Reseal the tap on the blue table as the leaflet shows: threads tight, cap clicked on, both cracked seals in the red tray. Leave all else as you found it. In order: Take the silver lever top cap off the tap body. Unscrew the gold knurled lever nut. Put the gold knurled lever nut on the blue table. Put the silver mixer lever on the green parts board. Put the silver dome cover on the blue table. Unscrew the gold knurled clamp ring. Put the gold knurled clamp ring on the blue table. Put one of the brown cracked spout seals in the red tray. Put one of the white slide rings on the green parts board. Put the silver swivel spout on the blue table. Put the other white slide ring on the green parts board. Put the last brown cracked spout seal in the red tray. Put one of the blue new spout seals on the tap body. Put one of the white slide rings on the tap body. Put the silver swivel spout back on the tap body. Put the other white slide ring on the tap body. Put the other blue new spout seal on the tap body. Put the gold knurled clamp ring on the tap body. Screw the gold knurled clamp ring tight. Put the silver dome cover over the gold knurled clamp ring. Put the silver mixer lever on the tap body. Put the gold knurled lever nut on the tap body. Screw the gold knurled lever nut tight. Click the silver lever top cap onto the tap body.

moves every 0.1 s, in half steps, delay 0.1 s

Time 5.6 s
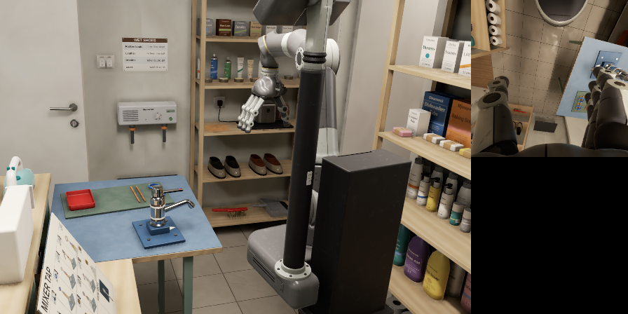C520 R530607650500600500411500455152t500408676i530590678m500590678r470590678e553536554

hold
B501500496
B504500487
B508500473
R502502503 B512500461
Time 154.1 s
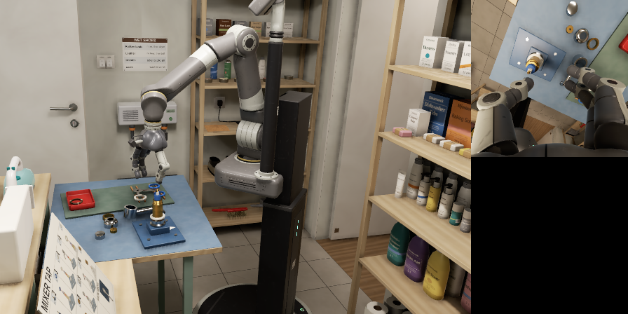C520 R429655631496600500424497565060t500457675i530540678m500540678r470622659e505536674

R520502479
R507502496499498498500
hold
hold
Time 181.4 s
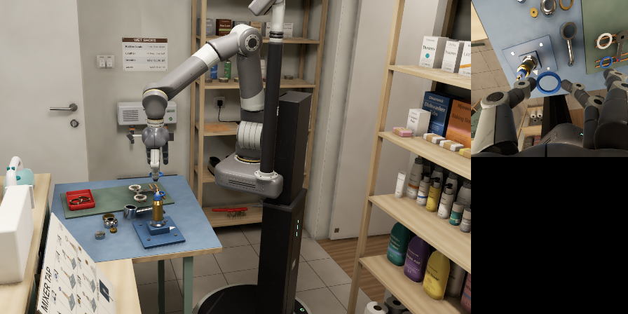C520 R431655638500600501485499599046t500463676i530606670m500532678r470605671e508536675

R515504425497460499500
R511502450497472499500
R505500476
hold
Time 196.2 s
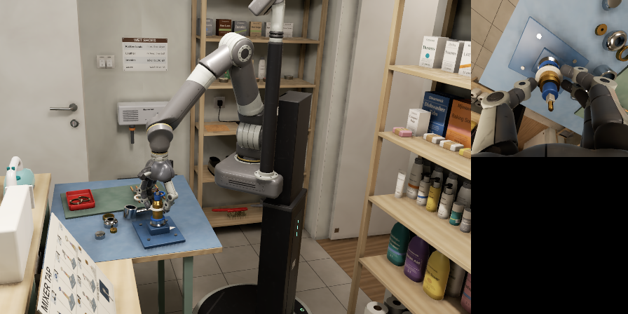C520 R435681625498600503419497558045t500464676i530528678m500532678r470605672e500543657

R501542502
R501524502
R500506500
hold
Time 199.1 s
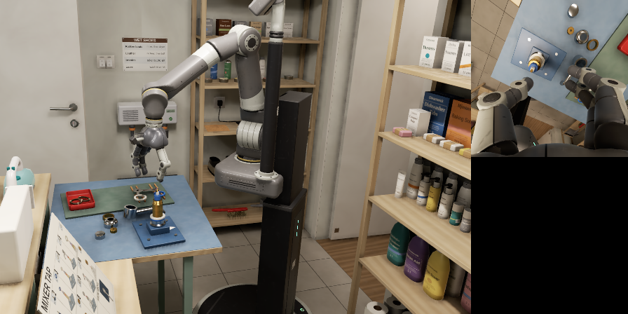C520 R426652634495600499427497568062t500456676i530542678m500542678r470623659e506536675

R427540574490536510500
R440566561492532511500
R457590545494524510500
R472604527495518507500
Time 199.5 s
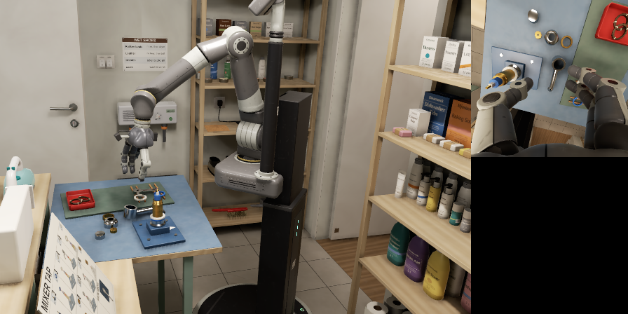C520 R410661650488599493447500585063t500456676i530542678m500542678r470623659e499538671

R485606518497516506500
R492584511497512506500
R497558506498508505500
R499530503
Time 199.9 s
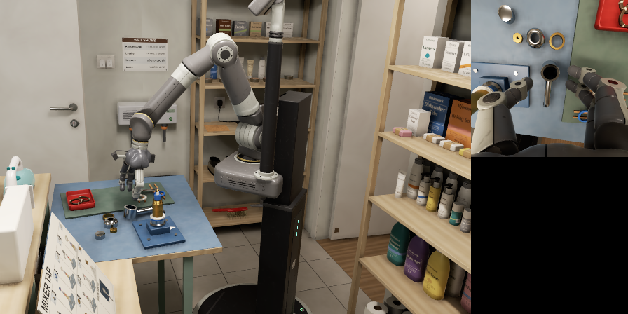C520 R405683654483598492457500590063t500456676i530542678m500542678r470623659e486545664

hold
hold
hold
R502530499498502501500
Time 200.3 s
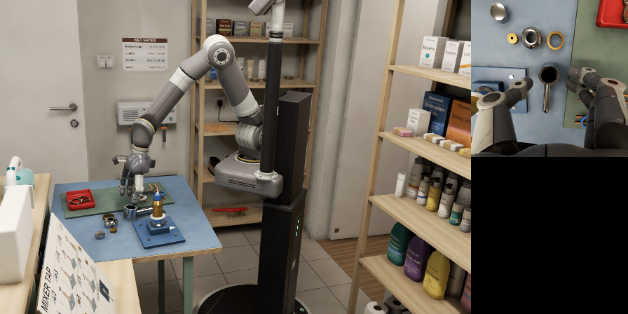C520 R404686655482598492459500591063t500456676i530542678m500542678r470623659e484546663

R503558501498506501500
R503564501
R502552499
R501530502
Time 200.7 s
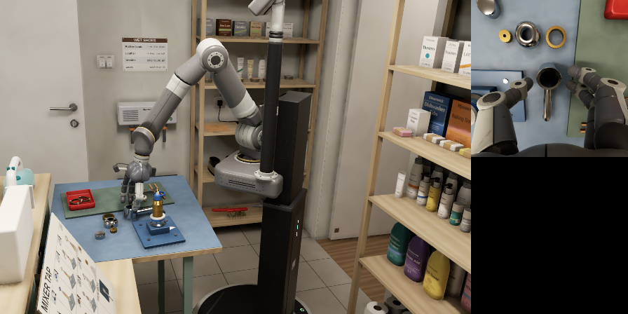C520 R405696655482598492462500592063t500456676i530542678m500542678r470623659e477550661

hold
R502500499
Rt500504500i500496500m500496500r500502498
Rt500505500i500495500m500495500
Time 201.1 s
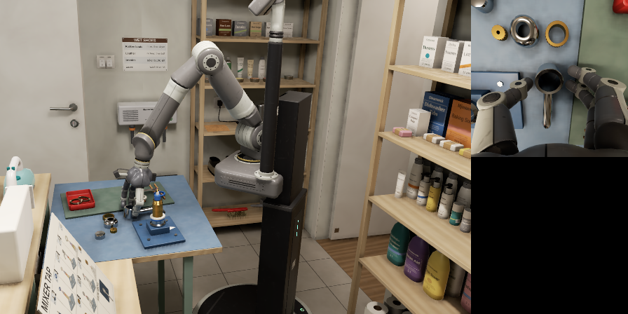C520 R405700655481598492461500592063t500456676i530542678m500542678r470623659e474551661

Rt500505500i500495500m500495500
Rt500505500i500495500m500495500
Rt500505500i500495500m500495500
Rt500505500i500495500m500494500
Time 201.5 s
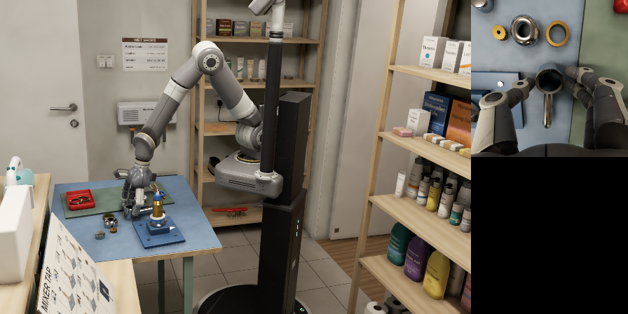C520 R405700655481598492461500592054t500460676i530537678m500537678r470622660e474551661

Rt500505500i500495500m500494500
Rt500505500i500495500m500494500
Rt500501500i500495500m500499500
Ri500495500
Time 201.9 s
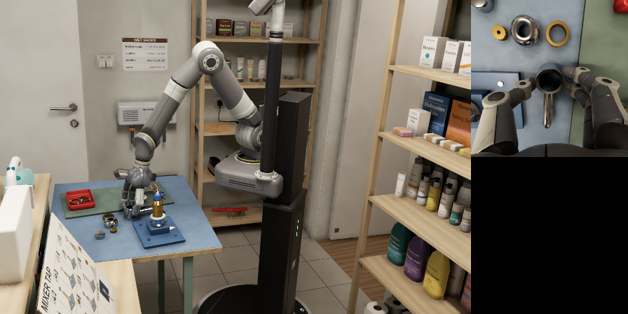C520 R405700655481598492461500592044t500465676i530531678m500532679r470622660e474551661

Ri500495500
Rt500506498i500497499m500495498
Rt500518495i500489497m500486496r500499500
Rt500528490i500481493m500478493r500496503
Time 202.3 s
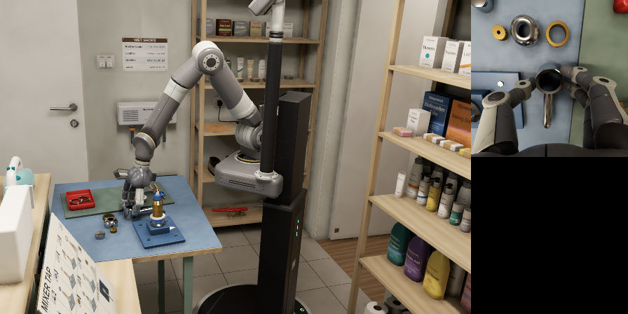C520 R405700655481598492461500592044t500464676i530528678m500532678r470622660e474551661

Rt500531489i500478492m500476492r500493506
Rm500475492r500494505
Rr500495503
Rr500495503
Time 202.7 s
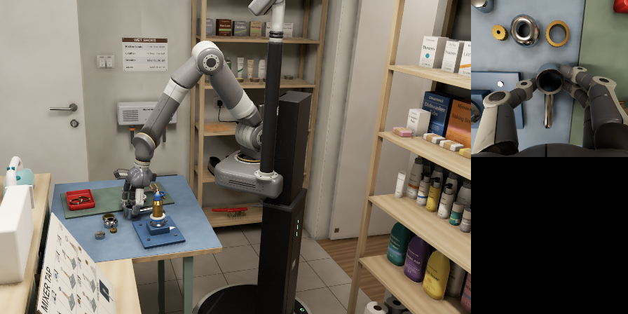C520 R405700655481598492461500592040t500468675i530527678m500531678r470614666e474551661

hold
hold
R500486500
R500472500
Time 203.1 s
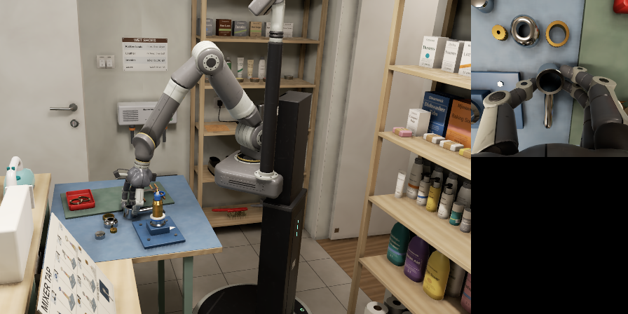C520 R405700655481598492461500592040t500468675i530527678m500531678r470604673e474551661

R501464502
R503460501
R504440495502500499500
R507418492503500496500e561474498
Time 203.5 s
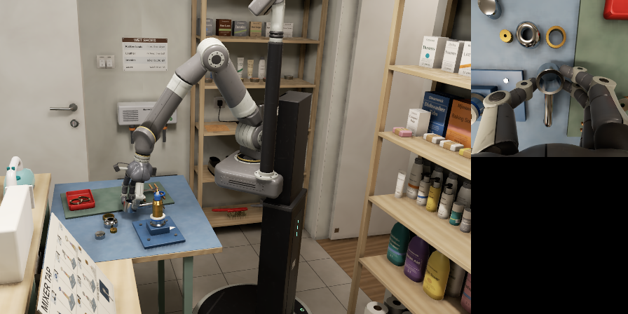C520 R405693655481598492461500592040t500468675i530527677m500531678r470603674e480548662

R510402490504498495500
R510394490504498495500
R511390487503500494500
R517392481505500493500
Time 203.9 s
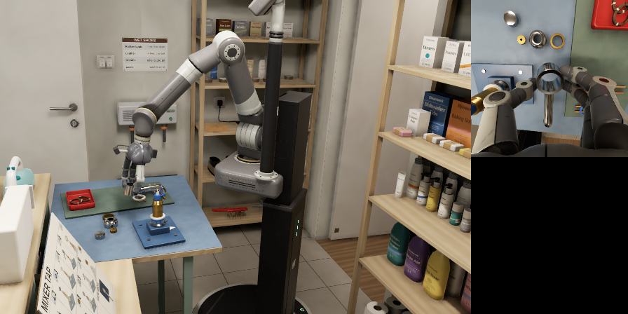C520 R407672652483598493461499592040t500468675i530527677m500531678r470603674e495541665

R531404466507498492500
R548420450507498492500
R562450435508498489500
R573478426509496488500
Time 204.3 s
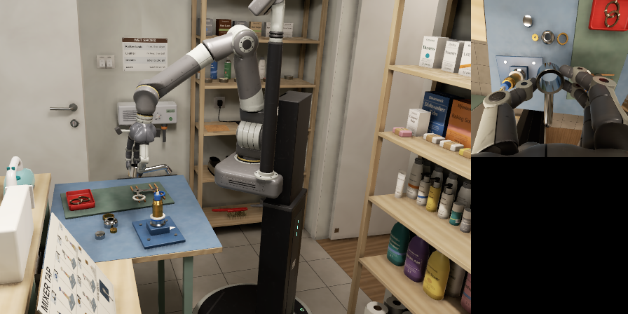C520 R414651645488599497460498592040t500468675i530527677m500531678r470603674e506536674

R575494421509496488500
R574500424508498489500e503500494
R560502443505498493500
R539500464503498494500
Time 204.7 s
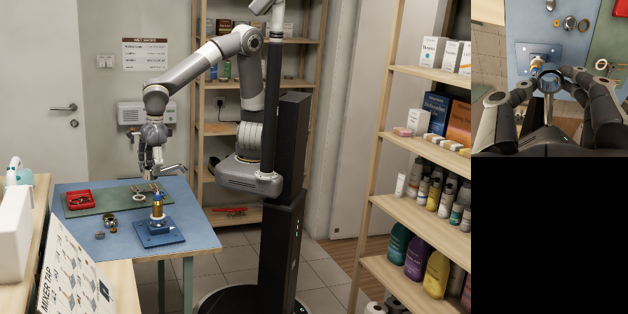C520 R431649629495600503458496591040t500468675i530527677m500531678r470603674e509536674

R520500479
hold
hold
R501498502
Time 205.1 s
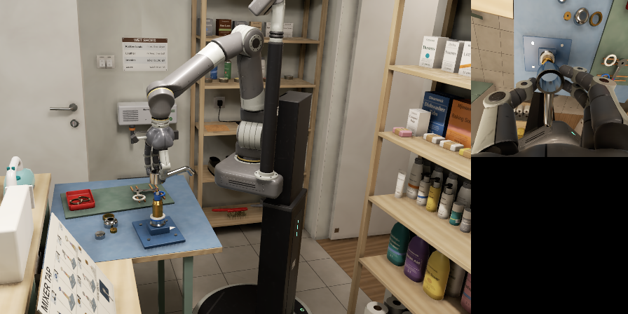C520 R436649624498600504457495590040t500468675i530527677m500531678r470603674e509536673

hold
R502504499
R502514499502502499500
R502530499
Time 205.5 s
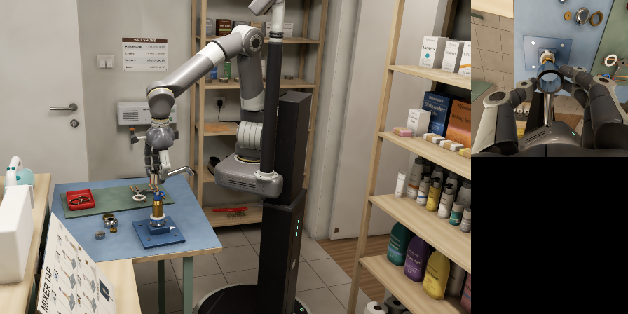C520 R436649624498600504457495590040t500468675i530527677m500531678r470603674e509536673

R502546499
R501556502
R501558502
R501560502
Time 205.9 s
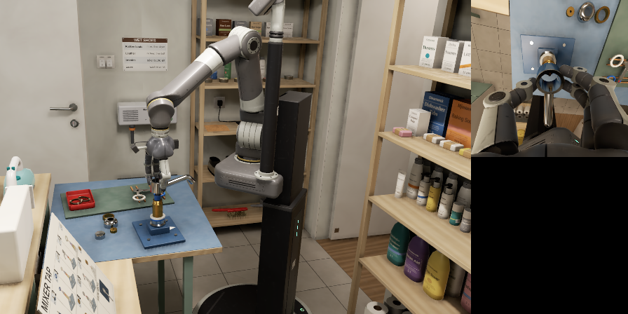C520 R437659624498600505458495590040t500468675i530527677m500531678r470603674e507538668

R500558500
R500558500
R500556500
R502550499
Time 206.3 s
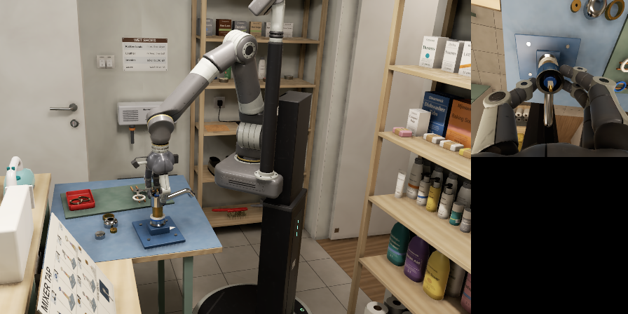C520 R437673624499600505458495591040t500468675i530527677m500531678r470603674e502541660

R501540502
R501520502
R503504501
hold
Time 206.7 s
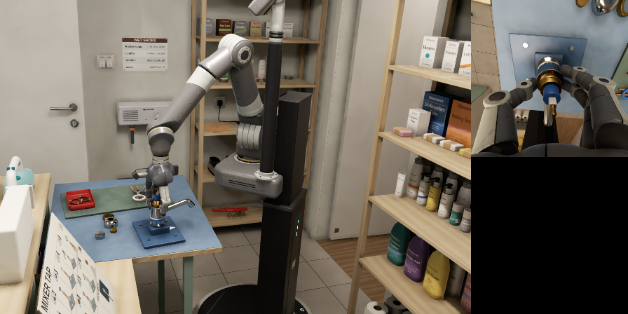C520 R437682624499600505458495591040t500468675i530527677m500531678r470603674e499544655

hold
Rt500515496i500489497m500487497r500503498
Rt500499500i500499500m500499500r500501500
Rt500498500i500501500m500501500
R500500500t500498500i500502500m500503500
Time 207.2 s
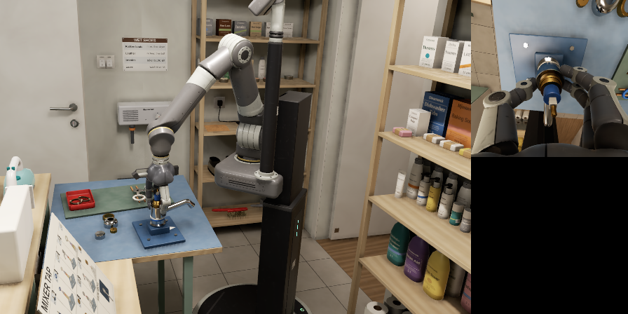C520 R437682624498600505458495591042t500467676i530527678m500532678r470602674e499544655

Rt500497500i500503500m500504500
Rt500493500i500511500m500508500r500506496
Rt500490500i500514500m500507500r500513491
Rt500493500i500511500r500516489
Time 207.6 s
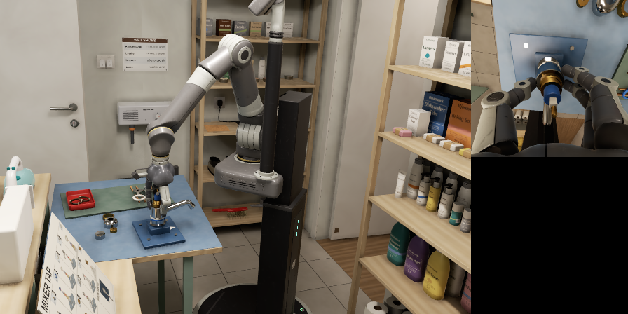C520 R437682624498600505458495591050t500463676i530532678m500536678r470604673e499544655

Ri500505500r500515489
Rt500499500i500501500
R501486502r500506495
R501464502
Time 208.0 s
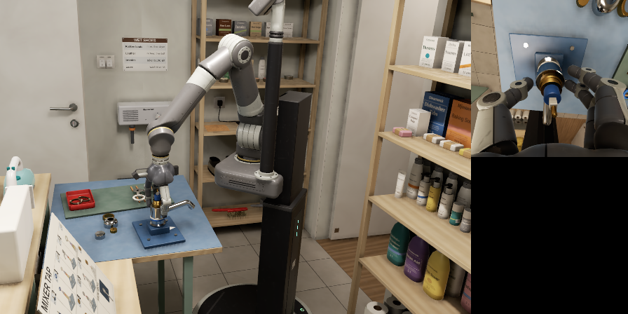C520 R437682624498600505458495591061t500456676i530542678m500541678r470621661e499544655

R500442500r500502498
R500426500r500501499
R500420500
R500418500r500503497
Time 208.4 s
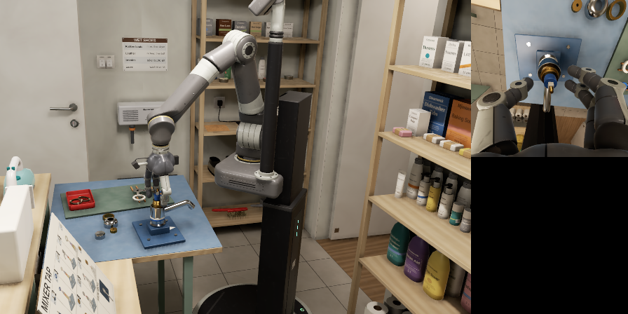C520 R437670624498600505458495590061t500456676i530542678m500541678r470622659e504540662

R493426513500490500500t500501500i500499500
R482442538500472500500
R471464562502454499500
R464488578501440497500
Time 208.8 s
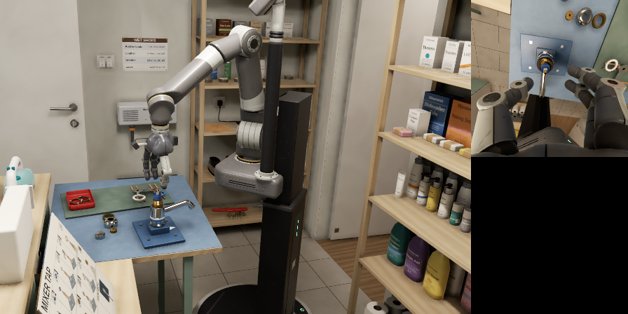C520 R435654627497600504449495586061t500457676i530541678m500541678r470622659e508536673

R459504583499434498500
R459510583499434498500
R462514583500436500500
R462524583500438500500
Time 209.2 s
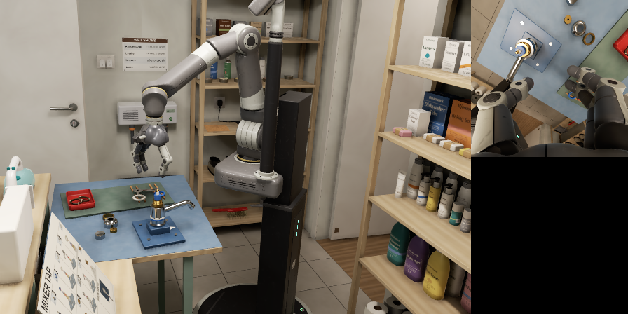C520 R426653645497600502414497551061t500457676i530541678m500541678r470622659e507535679

R459536585500440500500e471508484
R458550584500448500500e458512475
R460562580502454499500e444518479
R464570578502458499500e436522484
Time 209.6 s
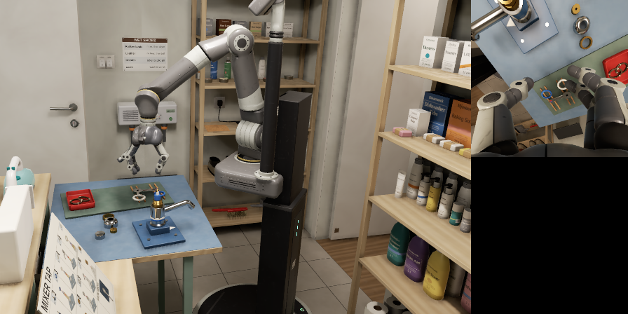C520 R417661664497600500400497508061t500457676i530541678m500541678r470622659e500537677

R465574577500460500500e430526489
R466574574501462502500
R465572572501464502500
R470560561498468501500
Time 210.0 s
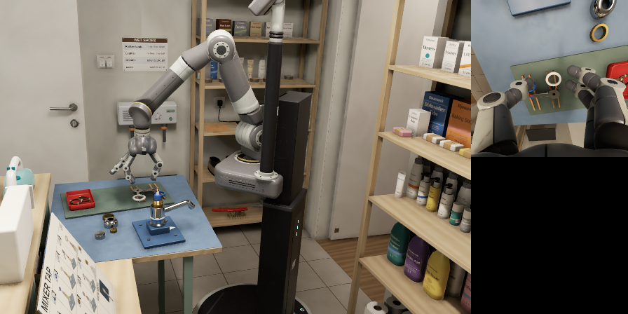C520 R409678681499600500403499477060t500457676i530541678m500541678r470622659e483543674

R479544544499476503500
R489524525501488502500
R495508507501496502500
hold
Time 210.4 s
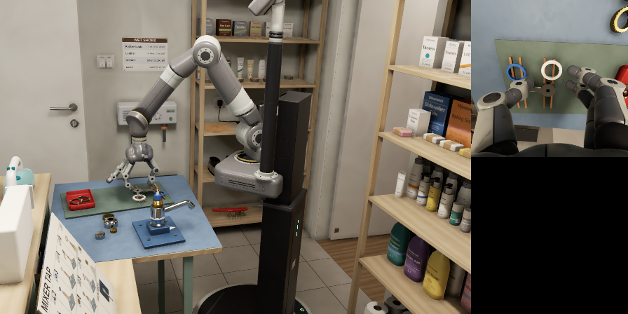C520 R404688692499600499409499460060t500457676i530541678m500541678r470622659e472548677

hold
hold
hold
R495528498
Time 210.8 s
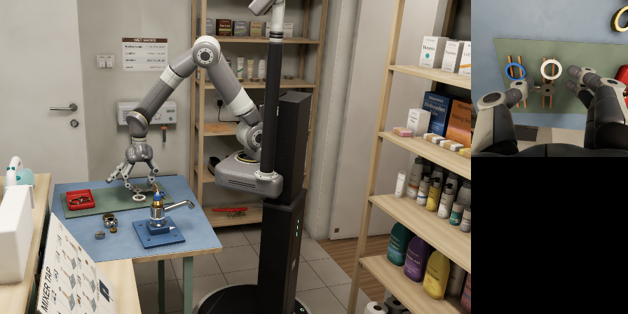C520 R404688692498600499409498459060t500457676i530541678m500541678r470622659e472548677

R489554497
R492562498
R497554499
R502530499
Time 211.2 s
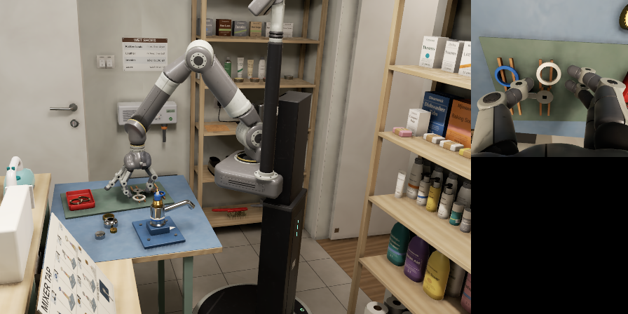C520 R402698691499600499409499459060t500457676i530541678m500541678r470622659e465553677

hold
hold
Rt500504500i500496500m500495500r500503497
Rt500505500i500495500
